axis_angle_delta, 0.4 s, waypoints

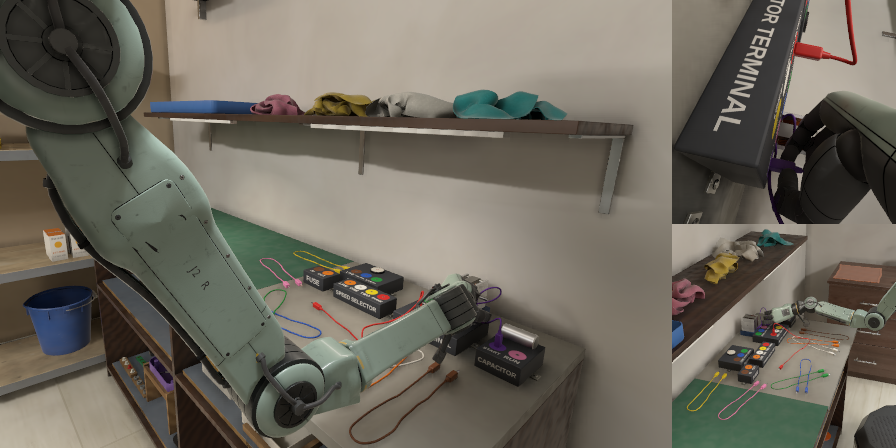R 790 -268 57, 71 -56 -43, 66 74 13, 0, tips 19 46 127, 25 70 131, 8 53 77, -13 51 69. Base. Camera -123 -340 468, 87 42 -25, 45 -89 3

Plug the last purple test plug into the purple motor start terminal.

position: -1.4 1.1 2.4; rotation: -0.29 -0.95 0.09 3.9; gripper: 0.7; thumb: 0.4 -1.1 0.2; index: -0.1 0.7 -0.1; middle: 0.0 -0.1 1.1; ring: 0.0 -0.2 1.1
base: 0.0 0.0 0.0
